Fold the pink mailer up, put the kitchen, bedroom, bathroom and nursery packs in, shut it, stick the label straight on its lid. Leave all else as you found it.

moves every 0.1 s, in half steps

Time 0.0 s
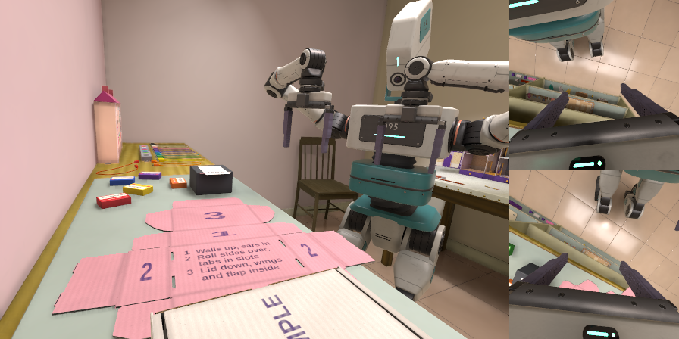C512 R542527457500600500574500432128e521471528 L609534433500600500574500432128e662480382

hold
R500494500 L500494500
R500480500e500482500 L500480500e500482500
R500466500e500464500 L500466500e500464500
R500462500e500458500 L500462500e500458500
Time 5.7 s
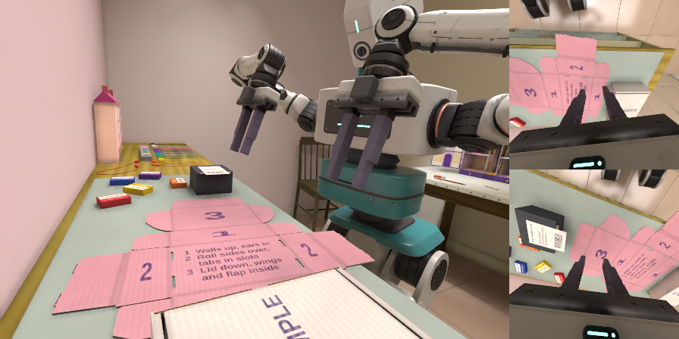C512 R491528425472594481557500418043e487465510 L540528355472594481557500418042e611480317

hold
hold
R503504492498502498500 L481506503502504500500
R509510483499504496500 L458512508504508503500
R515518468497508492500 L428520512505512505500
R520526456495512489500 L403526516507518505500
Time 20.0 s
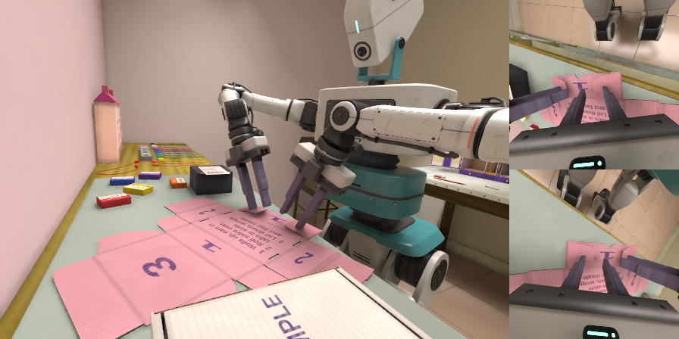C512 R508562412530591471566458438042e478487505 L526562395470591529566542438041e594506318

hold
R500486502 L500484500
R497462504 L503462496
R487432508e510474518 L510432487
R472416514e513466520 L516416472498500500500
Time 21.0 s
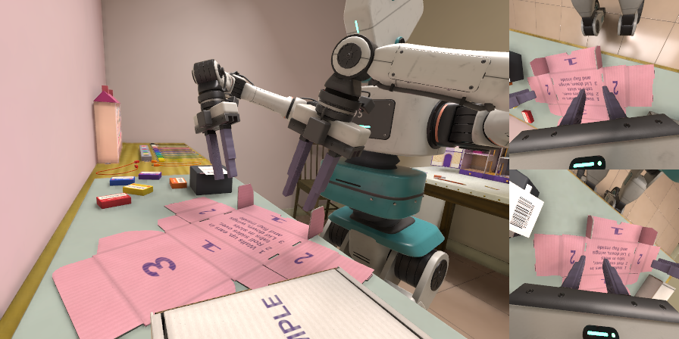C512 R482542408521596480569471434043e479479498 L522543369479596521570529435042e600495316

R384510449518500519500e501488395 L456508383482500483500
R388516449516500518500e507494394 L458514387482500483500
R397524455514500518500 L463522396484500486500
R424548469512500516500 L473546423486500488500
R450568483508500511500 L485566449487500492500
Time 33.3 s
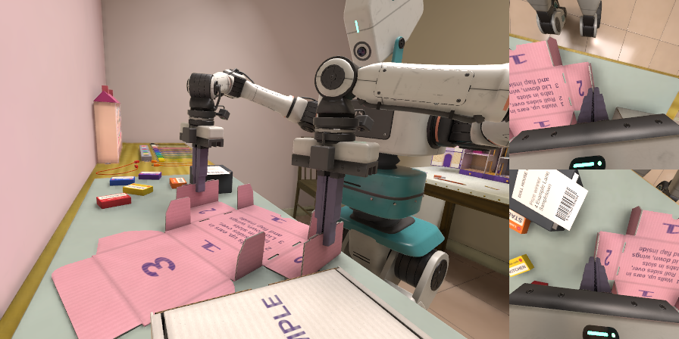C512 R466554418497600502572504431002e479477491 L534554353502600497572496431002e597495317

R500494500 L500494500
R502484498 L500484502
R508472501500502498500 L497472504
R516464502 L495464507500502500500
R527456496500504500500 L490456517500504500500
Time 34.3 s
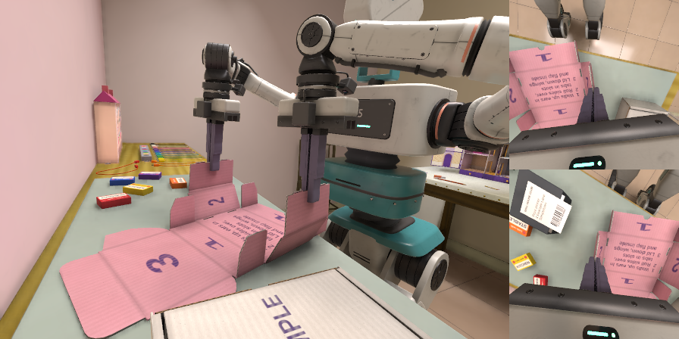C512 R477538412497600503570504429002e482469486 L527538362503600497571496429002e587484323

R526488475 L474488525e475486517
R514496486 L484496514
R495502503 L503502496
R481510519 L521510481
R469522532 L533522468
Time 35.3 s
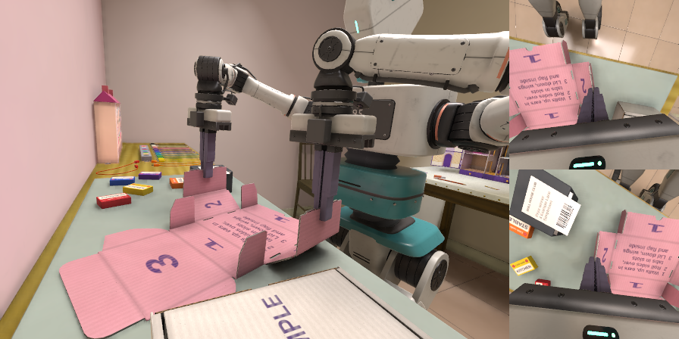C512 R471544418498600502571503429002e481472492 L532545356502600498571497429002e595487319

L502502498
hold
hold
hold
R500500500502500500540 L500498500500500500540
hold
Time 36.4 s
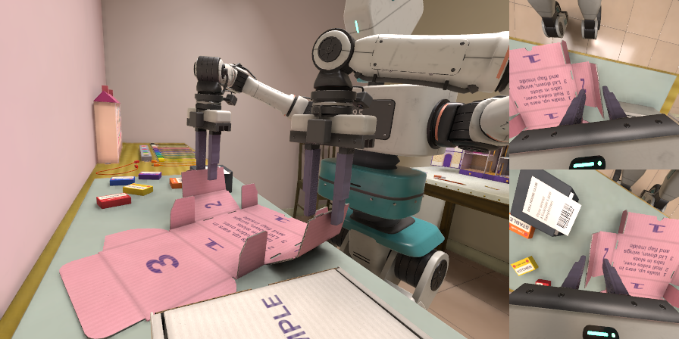C512 R471545418498600503570504429042e481472491 L533545356503600498571497429042e595487319

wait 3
R500492500 L500494500
R502480500498500502500 L500482502
R516466498494500501500 L500470512499500504500
R537458497490500503500 L498462530497500508500
R561464495483500504500 L495464552496500514500
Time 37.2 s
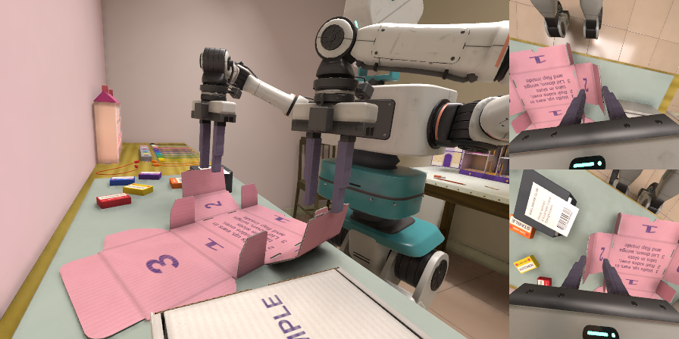C512 R474538418496600499571502429042e482470494 L532539359500600497571498429042e594484320

R584480494477498507500 L491474574495502521500
R591502503479498507500e510490544 L496494582493502521500e478476515
R585524516487500504500e508494531 L503514577494500515500e469480520
R569546528498500502500e502502516 L511536560495500505500
R547566535506500501500e496510501 L517556539499498496500
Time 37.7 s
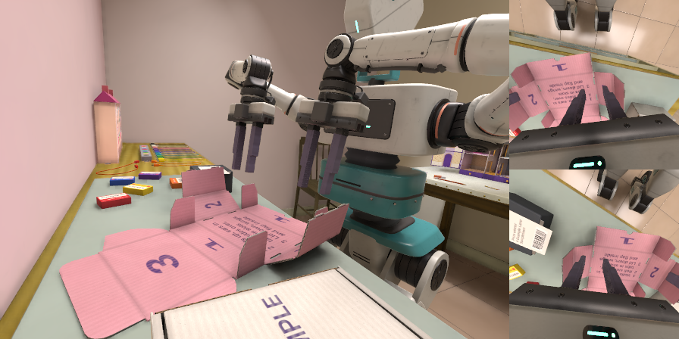C512 R496541420491598485571496430042e484468503 L533539378485598491570504429042e587480324

R528572532510502501500 L516564518499498492500
R513568520508502499500 L507562505499500494500
R505554509 L502548500501500496500
R500536502 L500532498
R498520500 L500516498
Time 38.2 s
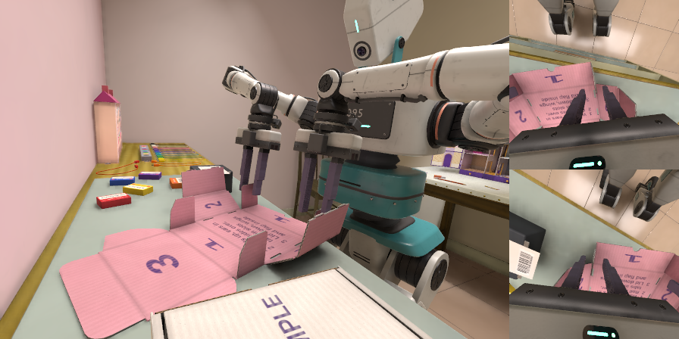C512 R500557425490599490570500429042e481473501 L535553381490599490571500429042e583486325

L500508498
R498502498
hold
R500500500
hold
hold
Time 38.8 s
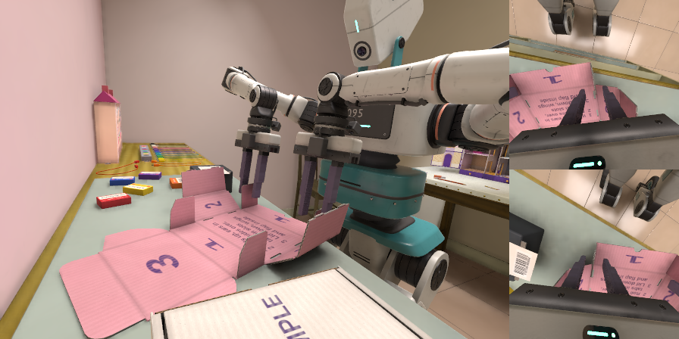C512 R500558425490599490571500429042e481473500 L535554380490599490571500429042e583486325

R500504500500500500460 L500502500500500500488
R500506500500500500460 L498506500
R500508500500500500460 L500508500
R498506500 L500506500
R500504500500500500474 L500504500
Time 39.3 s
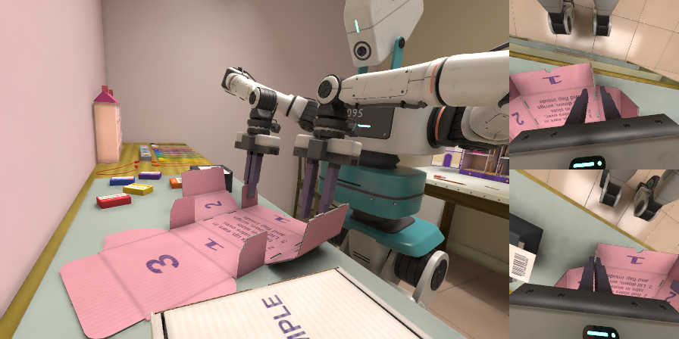C512 R499559425490599490571500429003e481474500 L535556380490599490571500429030e583487324

hold
hold
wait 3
R498500500505500497500
R496498497512500490500
R493496493523500479500
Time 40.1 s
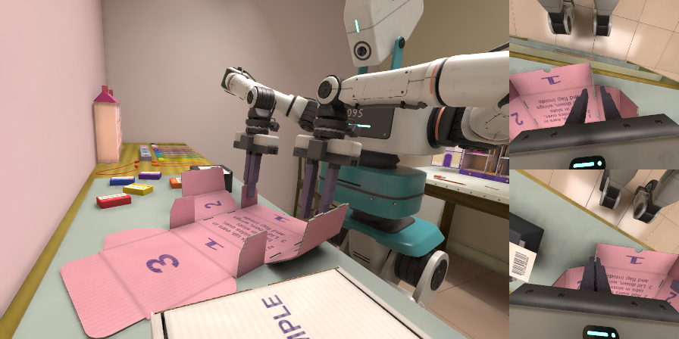C512 R499559425494600494571500429002e480474498 L535556380490599490571500429030e583487324

R489494490533500470500
R488494488538500461500e495514421
R486494488541500457500
R486496486542500460500
R488498486540500463500
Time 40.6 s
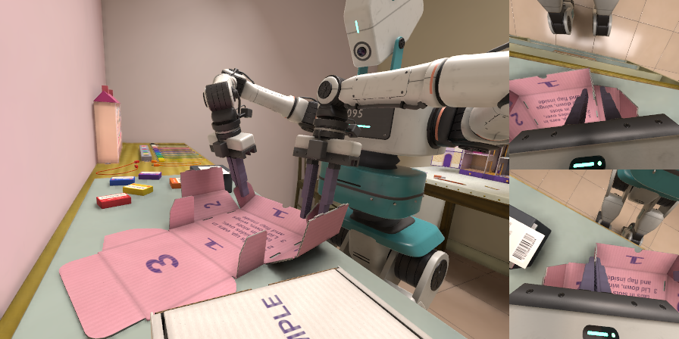C512 R496556422527592527571500429002e479479477 L535556380490599490571500429030e583487325

R494500489531500470500
R495500493519500479500
R498502498510500489500
R500502500
hold
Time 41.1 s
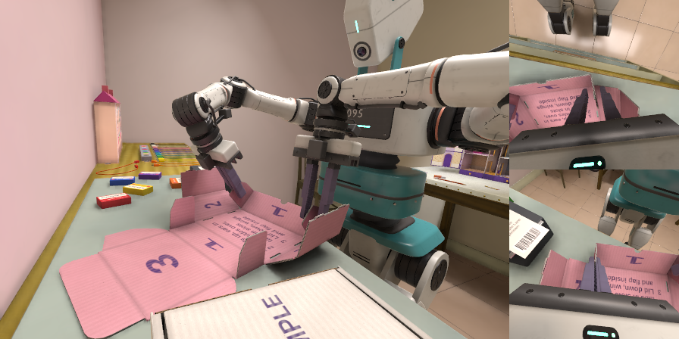C512 R494556420541581541570500429002e481486464 L535556380490599490571500429030e583487325

hold
L500500500500500500470
hold
hold
hold
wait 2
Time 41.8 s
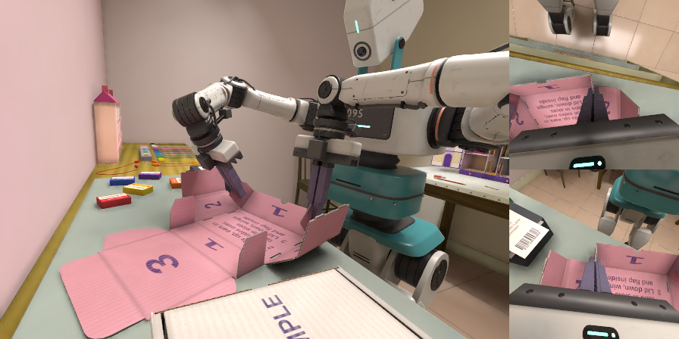C512 R494556420542581541570500429002e481486464 L535556380490599490571500429002e583487324

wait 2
R500502500502498498540 L500500500500500498500
R498502500505498497540 L498500498503500496500
R496502499507500493540 L498500498507500495500
R496498497507500493540 L498502498509500491500
R495484493497500504526 L495502495514500486500
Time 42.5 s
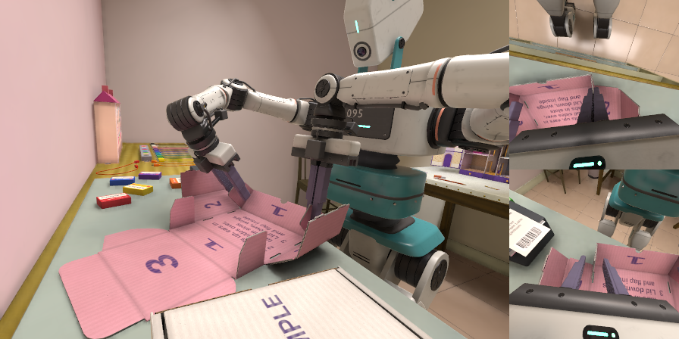C512 R494556419544578544571500429047e482488461 L534556380494600494571500429002e583488324

R491468491483502518500 L493502493521500479500
R484452486473512532500e497428564 L491504491528500474500
R481444479467526544500 L489506490531500468500
R479456475473548547500 L488506488531502466500
R479476477480570542500 L487508490533506464500
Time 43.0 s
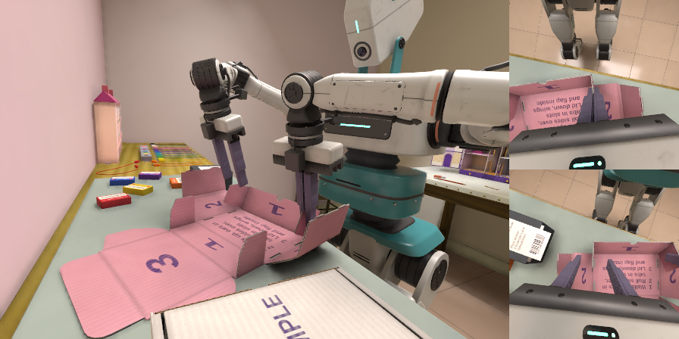C512 R490545415522596519555504416064e482472477 L532556377519596519570500429002e582495324

R479490479482586538500e513454552 L487512490531508466500
R479496481483592534500e516454541 L489512492529506470500
R482500481480594527500e517462537 L493510495522506477500
R482504481476594523500e517468535 L495508495517504482500e473508522
R484506486471590518500e519470533 L496506497510502489500e484494514
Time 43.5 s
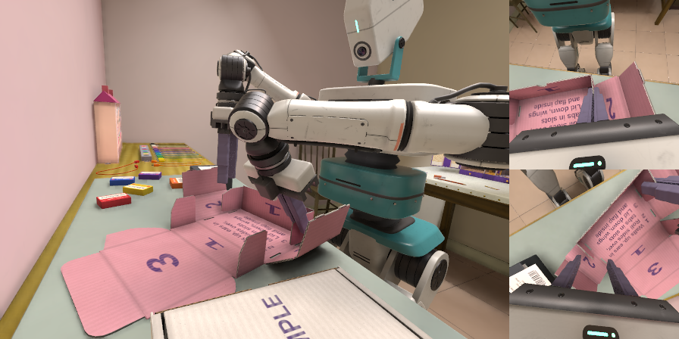C512 R485544410496600493474492404064e486461488 L529558375545581539566500425002e572502331

R486506488469582516500
R491504491476562511500
R493502493485540506500 L498502500500500500500
R496502497492520503500
R498500500496508501500 L500502500
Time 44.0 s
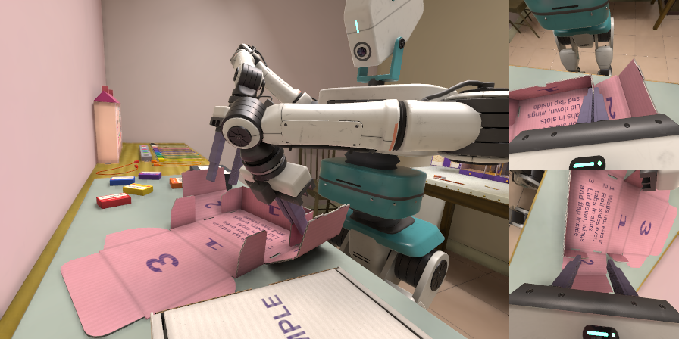C512 R482545407480596480433471431064e490456492 L529558375546579540566500425002e570502332

hold
hold
hold
R500510502500502500500
R500520502
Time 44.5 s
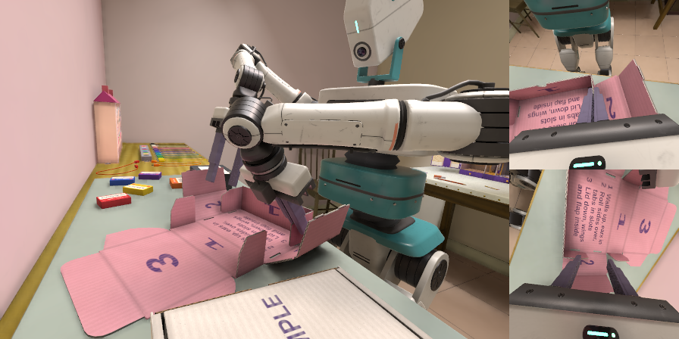C512 R482546408479596479432471433064e490456492 L529558375546579540566500425002e571501332

R500526502
R500522500
R500520500e490512497
Re490512497
hold
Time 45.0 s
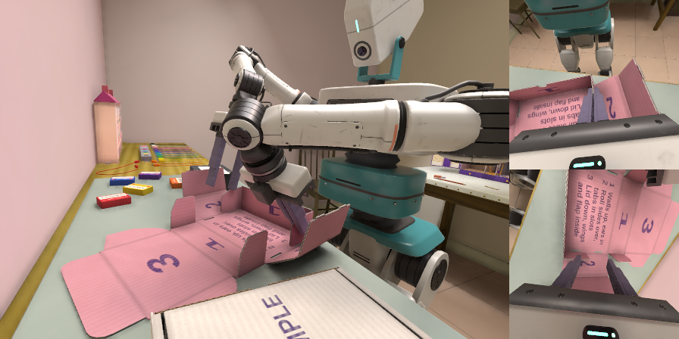C512 R482548408479596480432471432063e488458492 L529559375547578541566500425002e570502332

hold
L498502498498500502528
hold
hold
hold
hold
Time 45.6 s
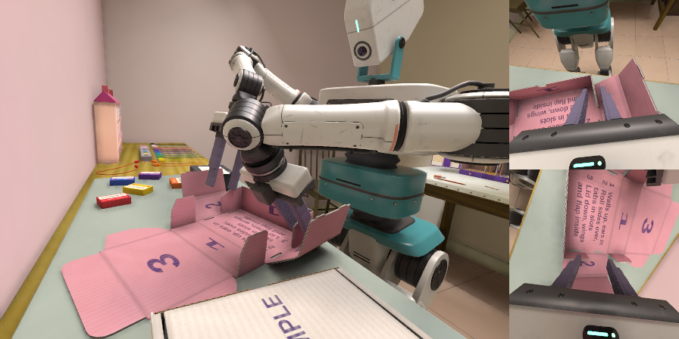C512 R482548407479596480432471432063e488458491 L529559375546579540566500425030e571502332

hold
hold
L498496500
L496494497
L489492490497500504500
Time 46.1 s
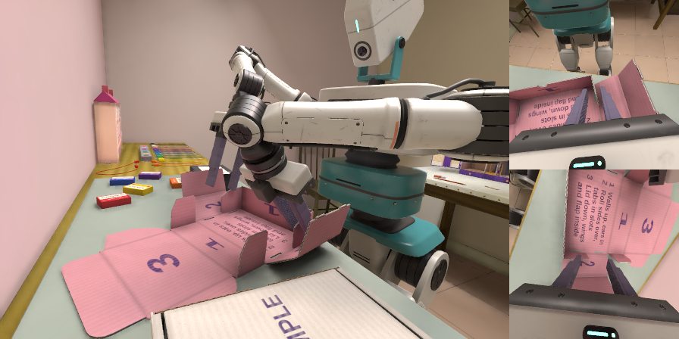C512 R482548407479596479432471432063e488458491 L528558375546580540566500425030e571501332

L479492479495500507500
L460488458488498512500
L444484441483494518500
L433486432478494523500
L427496429476494525500
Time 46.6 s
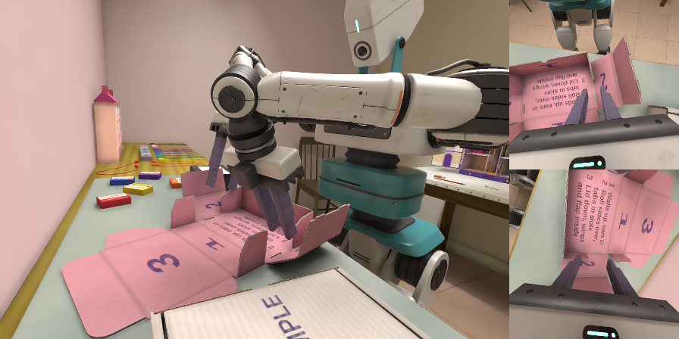C512 R482548407479596479432471432063e488458491 L515554361531591529569500427030e569496333

L431506431478494523500e488480512
L438516439483496518500e483486518
L451524448488498510500e476500523
L461528462
L473524474498500502500
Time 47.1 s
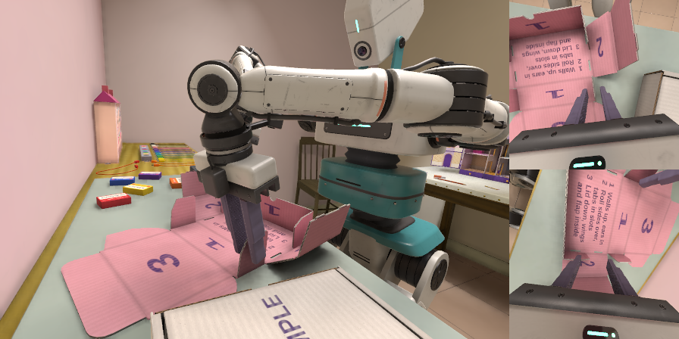C512 R482548407479596479432471432063e488458491 L501559347520596520570500429030e563494340

L484516486
L491508493
L494504497
hold
hold
hold
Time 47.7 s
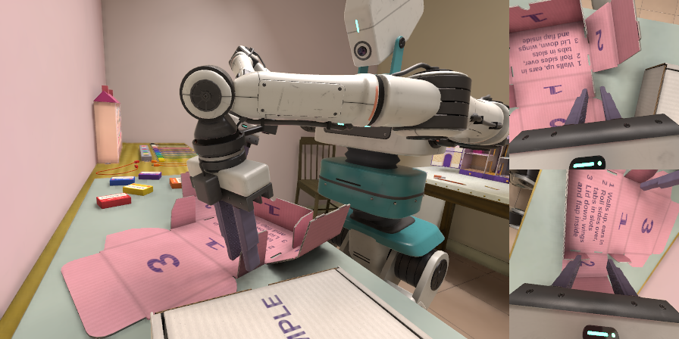C512 R482548407479596479432471432063e488458491 L500561346520596519570500429030e561496342

L500506500500500500470
L500508500
L500506500
hold
hold
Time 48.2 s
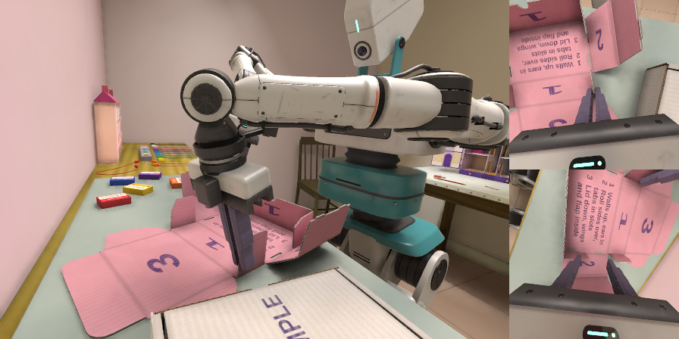C512 R482548407479596479432471432063e488458491 L500562346520596519570500429003e561496342

hold
hold
hold
L500498500495500505500
L502496502488500510500
L504490503481500519500
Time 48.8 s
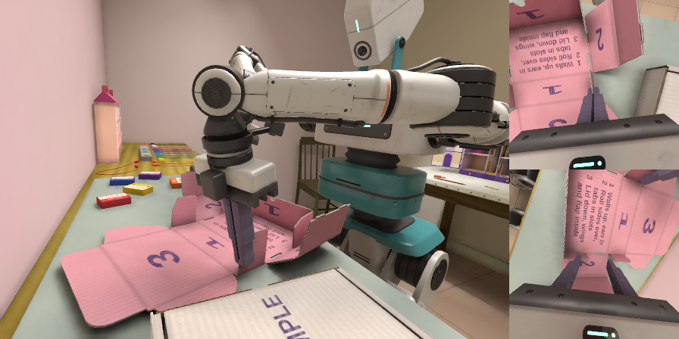C512 R482548407479596479432471432063e488458491 L500561346514598513570500429002e564494338

L505488505474500525500
L507484507469500530500
L511482510465502535500
L512482514460502541500
L516484516457500542500
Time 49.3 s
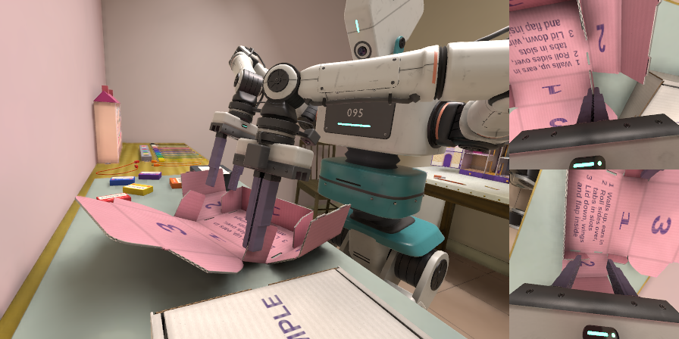C512 R482548407479596479432471432063e488458492 L503556349481596480571499429003e580485327

L517486521454498542500
L519490523452496540500
L519494525450492535500
L519498525453488534500
L515504522457488532500
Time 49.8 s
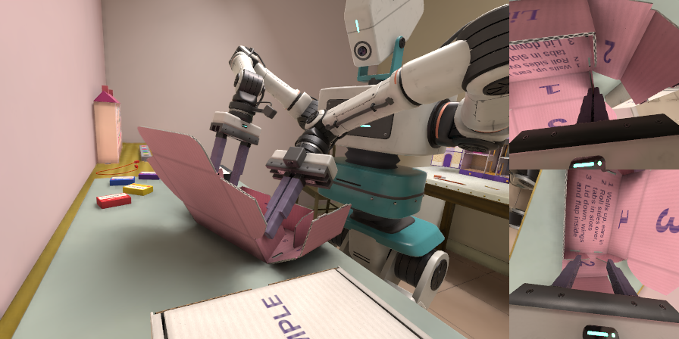C512 R482548407479596479432471432063e488458491 L508552354454564439577495437002e574479333

L515506520463492533500e423516570
R499516504502500498500 L514510518469496530500e433506571
R499518504507500495500 L512512514476500525500e446504569
R498520502512502488500 L509512509484500516500e459504557
R498522502517502482500 L505510507491500509500e474504537
